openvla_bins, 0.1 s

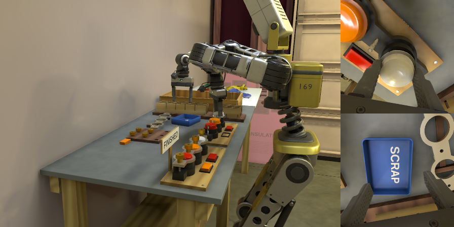R 63 -74 1630, -1 97 22, -95 -8 31, 79. L 240 -5 1532, 9 97 24, -19 -22 96, 48. Base. Camera 417, 0 -97 -22

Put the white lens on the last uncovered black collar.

128 128 128 128 128 128 183 128 130 128 128 128 128 105 128 128 128
